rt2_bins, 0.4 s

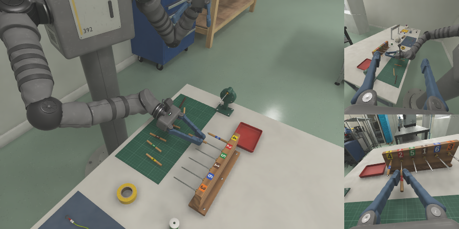R 611 72 65, 92 30 -26, 31 -95 0, 6. L 301 297 338, 52 -81 -26, -85 -53 -5, 124. Camera 937 -356 697, -54 48 -70, 65 76 2

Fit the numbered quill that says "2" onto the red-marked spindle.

0 154 135 128 128 128 128 254 128 128 128 128 128 128 0
